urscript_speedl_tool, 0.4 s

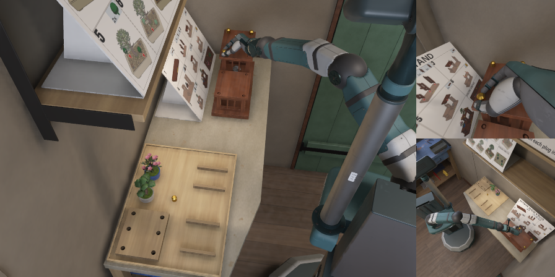R 65 947 1222, -72 67 17, 23 0 97, 11, tips 16 28 124, 16 63 125, 6 45 63. Base. Camera 2010, 0 77 63, 100 0 0

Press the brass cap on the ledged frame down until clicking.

speedl(in_tool([0.006, 0.000, -0.004, 0.00, 0.00, 0.00]), a=5)
rq_move(221)
set_thumb([0.000, 0.000, 0.000])
set_index([0.000, 0.006, 0.000])
set_middle([0.000, -0.002, 0.017])
set_base([0.000, 0.000, 0.000])
